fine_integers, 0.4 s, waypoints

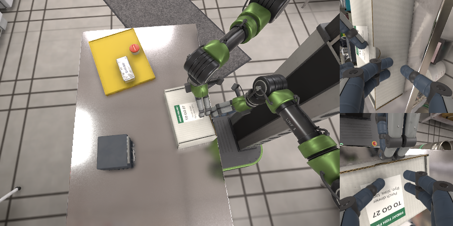R 302 6 106, -13 47 -87, -1 88 48, 31, tips 0 -28 147, 12 20 147, -12 20 147. L 243 18 52, 80 1 -61, -61 0 -80, 14, tips 0 15 146, 12 -14 147, -12 -17 148. Base. Camera 472 235 764, -7 -34 -94, -98 18 1
30208,610,10600,613,-29216,-7379,3050,0,-2790,14700,1151,1967,14679,-1152,1973,14682,24309,1767,5167,-16745,16631,-8221,1366,0,1541,14564,1152,-1384,14659,-1151,-1686,14767,0,0,0

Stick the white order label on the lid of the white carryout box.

29934,-7128,13879,41,-30194,-8613,4718,0,-3207,14547,1151,3002,14674,-1151,3008,14677,24104,5890,10015,-17338,17642,-8149,5046,0,3124,14559,1152,-3005,14665,-1151,-3893,14584,4,6,0
